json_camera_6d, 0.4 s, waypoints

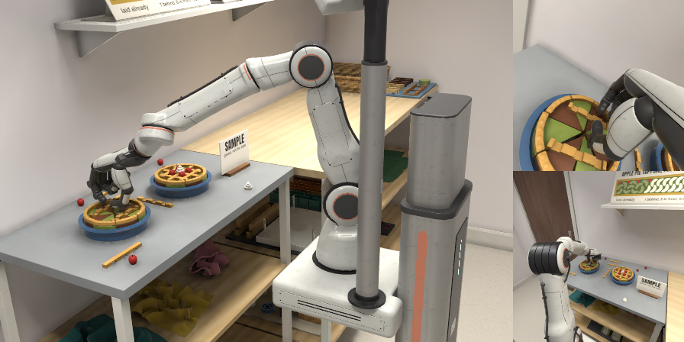R -403 96 1642, -13 92 38, -84 -31 45, 4, tips 24 48 154, 25 86 157, 9 61 104, -14 57 94, -30 55 84. Base. Camera 1564, -4 -93 -35
{"arm": {"position": [-0.403, 0.096, 1.642], "rotation": [-0.533, 0.258, -0.806, -0.836, -0.309, 0.454], "gripper": 0.004, "thumb": [0.024, 0.048, 0.154], "index": [0.025, 0.086, 0.157], "middle": [0.009, 0.061, 0.104], "ring": [-0.014, 0.057, 0.094], "little": [-0.030, 0.055, 0.084]}, "base": [0.000, 0.000, 0.000]}

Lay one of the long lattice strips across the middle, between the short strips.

{"arm": {"position": [-0.396, 0.067, 1.636], "rotation": [-0.623, 0.225, -0.749, -0.772, -0.332, 0.542], "gripper": 0.005, "thumb": [0.024, 0.047, 0.154], "index": [0.025, 0.085, 0.156], "middle": [0.008, 0.061, 0.105], "ring": [-0.014, 0.057, 0.094], "little": [-0.030, 0.055, 0.085]}, "base": [0.000, 0.000, 0.000]}
